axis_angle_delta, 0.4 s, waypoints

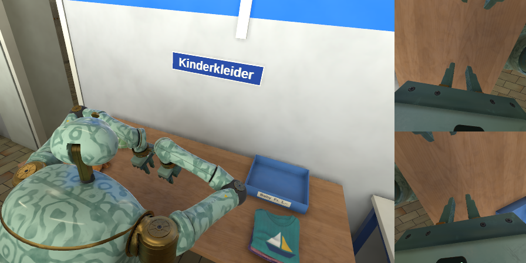R 449 -83 984, 32 3 -95, 95 -4 32, 26. L 451 41 983, 31 -4 -95, -95 4 -31, 26. Base. Camera -199 -454 1665, 79 33 -51, 42 -90 6

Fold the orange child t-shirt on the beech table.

right position: 0.0 0.0 0.0
left position: 0.0 0.0 0.0
base: 1.1 10.9 -0.2
